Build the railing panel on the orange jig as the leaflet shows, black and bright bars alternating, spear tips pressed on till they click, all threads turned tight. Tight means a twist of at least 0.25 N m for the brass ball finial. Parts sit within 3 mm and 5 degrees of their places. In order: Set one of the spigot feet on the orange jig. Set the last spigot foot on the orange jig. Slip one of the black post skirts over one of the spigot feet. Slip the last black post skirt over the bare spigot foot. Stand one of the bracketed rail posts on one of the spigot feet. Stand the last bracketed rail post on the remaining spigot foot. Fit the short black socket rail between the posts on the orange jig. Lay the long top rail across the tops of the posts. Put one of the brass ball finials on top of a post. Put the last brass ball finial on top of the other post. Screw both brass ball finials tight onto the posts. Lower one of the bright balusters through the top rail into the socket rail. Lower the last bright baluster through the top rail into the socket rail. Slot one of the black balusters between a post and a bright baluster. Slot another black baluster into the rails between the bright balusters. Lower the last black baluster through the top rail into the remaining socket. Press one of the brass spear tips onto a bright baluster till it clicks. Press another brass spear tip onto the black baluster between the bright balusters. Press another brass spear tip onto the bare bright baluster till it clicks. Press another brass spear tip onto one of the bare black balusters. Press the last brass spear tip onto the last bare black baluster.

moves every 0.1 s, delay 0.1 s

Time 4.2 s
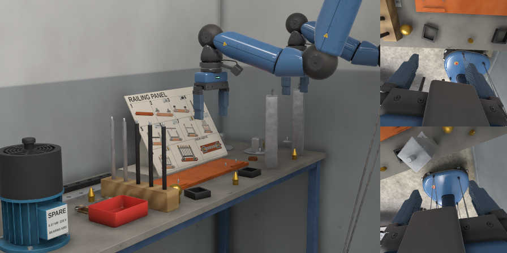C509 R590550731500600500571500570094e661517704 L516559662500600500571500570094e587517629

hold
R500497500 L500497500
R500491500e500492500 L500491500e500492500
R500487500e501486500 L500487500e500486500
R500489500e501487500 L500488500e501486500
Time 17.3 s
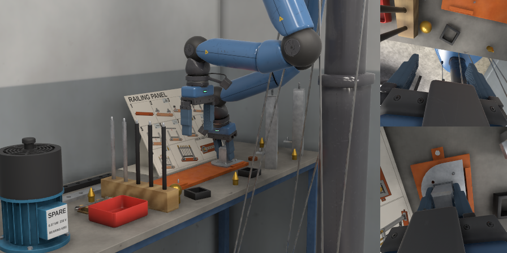C509 R532609744515597521580500440037e591516710 L506567645500600500560500580094e568506595

hold
hold
hold
hold
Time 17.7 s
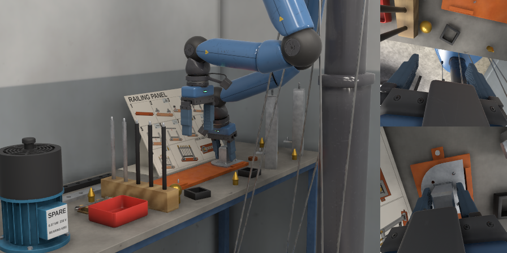C509 R532609745515597521580500440049e591516710 L506568645500600500560500580094e568506595

R501500500
hold
hold
hold
R500486500
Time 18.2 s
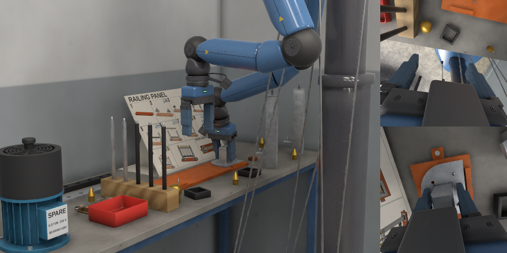C509 R532610745515597521580500440049e591516710 L506568645500600500560500580094e568506595

R500473500500500500511
R500467501500499500500
R501466504500497500500
R503471515501490499500
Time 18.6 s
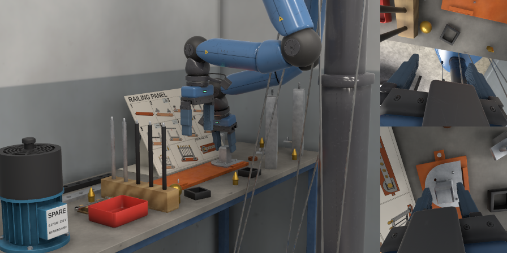C509 R532598745515597521581500441060e596516709 L506568645500600500560500580094e568506595

R506479528503481498500
R506486539504473499500
R506491546504468499500
R505492548505467499500
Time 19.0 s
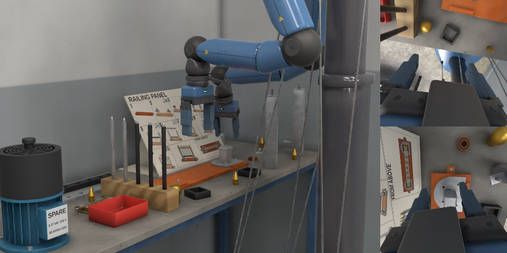C509 R535590758508596529595501470060e601516707 L506568645500600500560500580094e568506595

R502491548505466499500
R500489548505466500500
R497487549505466501500
R496487549505466501500
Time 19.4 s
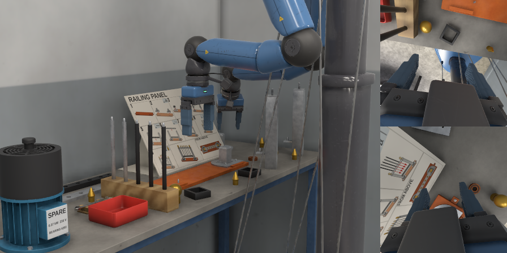C509 R536585780491593535598501522060e599516708 L506567645500600500560500580094e568506595

R495488549505466501500
R496490549504466502500
R497492549504466503500
R498494549504466503500
